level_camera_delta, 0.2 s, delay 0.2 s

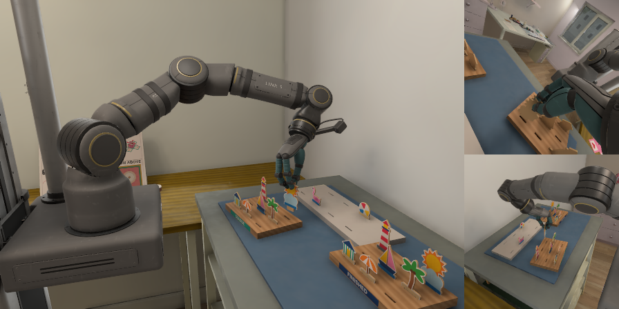R 125 287 731, 1 98 -20, -81 -11 -58, 0, tips 13 34 104, 18 45 105, 4 45 105. Base. Camera 396, -1 28 96, 100 4 0

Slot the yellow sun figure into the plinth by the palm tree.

R492514503500523501500t501507498i499495498m500497499 B500500500
